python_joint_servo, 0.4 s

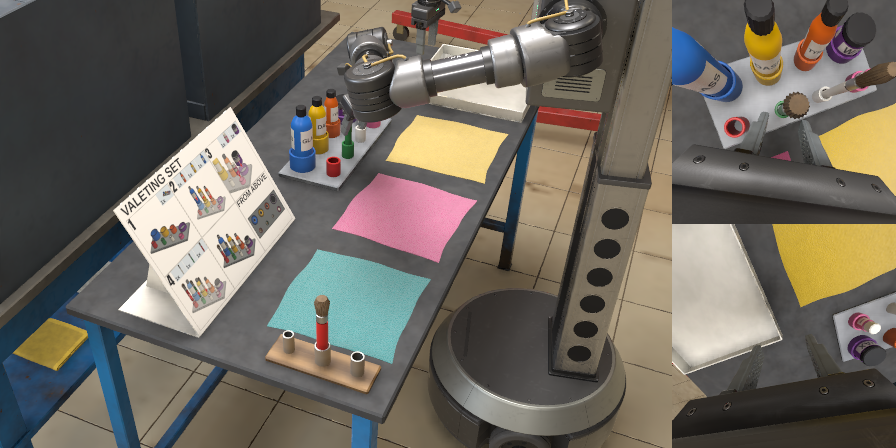R joints 106 52 -116 132 -73 -2 8, 393 -332 192, 0 0 -100, 35 94 0, 59. L joints 75 16 -91 101 -66 -30 122, 527 15 117, 30 -30 -91, -70 -72 0, 42. Torso joints 803. Base. Camera 217 1698 1110, 16 -78 -60, -98 -21 0
right.servo_j([1.851, 0.914, -2.032, 2.307, -1.280, -0.032, 0.131])
right.gripper.move(0.059)
left.servo_j([1.309, 0.285, -1.585, 1.762, -1.146, -0.522, 2.122])
left.gripper.move(0.042)
torso.move(0.803)
base.move(0.000, 0.000, 0.000)

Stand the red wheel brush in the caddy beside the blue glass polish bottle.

right.servo_j([1.851, 0.914, -2.032, 2.306, -1.279, -0.032, 0.132])
left.servo_j([1.318, 0.474, -1.566, 2.001, -1.216, -0.557, 2.260])
